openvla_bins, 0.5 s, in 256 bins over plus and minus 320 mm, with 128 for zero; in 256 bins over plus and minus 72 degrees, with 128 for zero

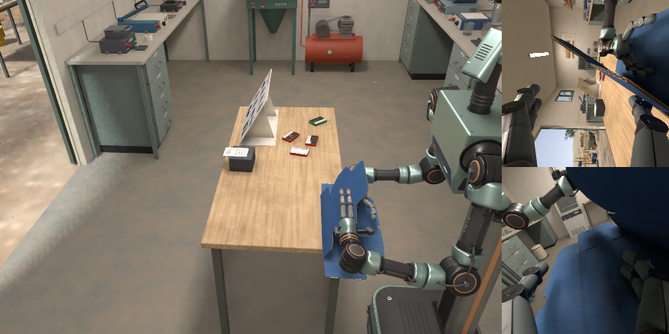R 416 204 1657, -15 72 -67, -92 15 36, 109, tips 0 -64 145, 12 63 147, -12 62 147. L 322 148 1467, 6 -55 83, 3 84 55, 126, tips 0 74 146, 12 -74 147, -12 -74 147. Base. Camera 1955, -4 -83 -56

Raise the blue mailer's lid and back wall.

128 128 128 128 128 128 241 128 128 128 128 128 128 128 129 128 85 140 116 127 128 128 255 128 128 128 128 128 128 128 128 128 128 128 128
